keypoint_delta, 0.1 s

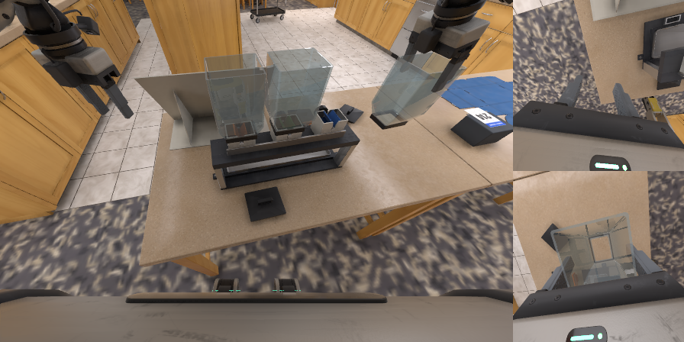R 424 215 456, 30 95 8, 27 0 -96, 96. L -330 240 346, 0 100 0, 98 0 -22, 56. Base. Head 0 54. Camera 1291, 0 81 58, 100 0 0

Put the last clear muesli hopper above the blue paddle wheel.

R480452497505501489497501511 L500500500 B500500500
